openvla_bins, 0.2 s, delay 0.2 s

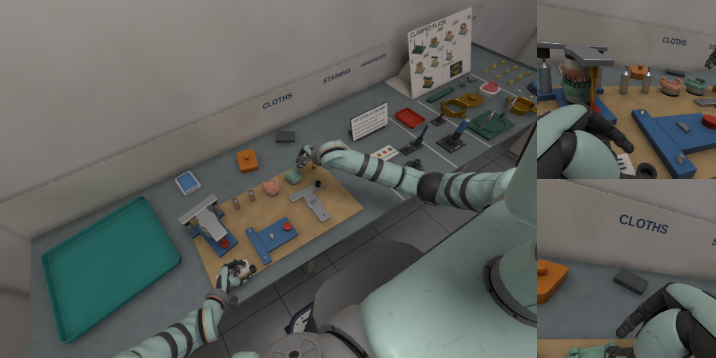R 110 -58 929, -40 53 74, 1 -81 59, 5, tips 13 27 104, 13 52 105, 6 37 62. L -70 278 771, 74 0 68, 50 67 -54, 16, tips 13 -19 105, 13 -60 105, 5 -37 62. Base. Camera 827, -8 -59 -80

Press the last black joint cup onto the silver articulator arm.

128 128 128 128 128 128 15 128 128 128 128 128 128 128 128 128 132 129 134 128 128 128 42 128 125 128 128 130 129 128 128 128 128 128 128
